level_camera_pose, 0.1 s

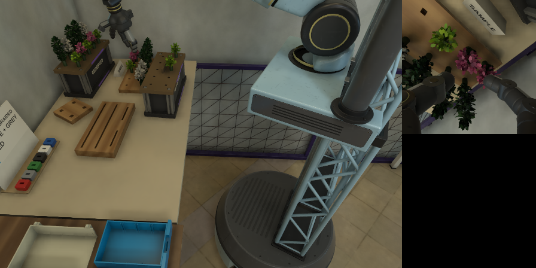R -336 588 1195, 14 98 15, -61 -4 79, 41, tips 0 -33 175, 30 125 157, 0 31 178, -30 124 157. Base. Camera 1521, 0 70 71, 100 0 0
R416647549514598515439496579041t500500500i500500500m500500500r500500500 B500500500

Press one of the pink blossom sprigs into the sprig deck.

R416653549514598515439496579041
